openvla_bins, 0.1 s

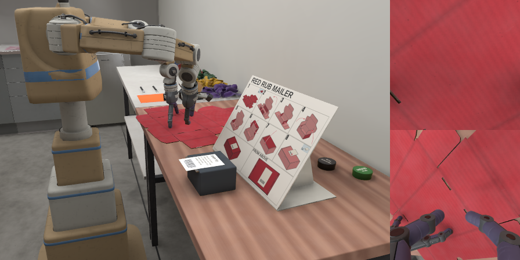R -19 -50 1352, 0 66 75, -25 73 -64, 28, tips 0 -23 146, 0 22 146. L -95 -38 1545, 7 93 35, -10 36 -93, 126, tips 0 102 126, 0 -103 128. Base. Camera 502, 0 -94 -35

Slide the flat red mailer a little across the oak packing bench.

144 129 127 118 120 116 56 128 128 128 128 128 128 128 127 127 125 127 130 255 128 128 128 128 128 128 128 128 128
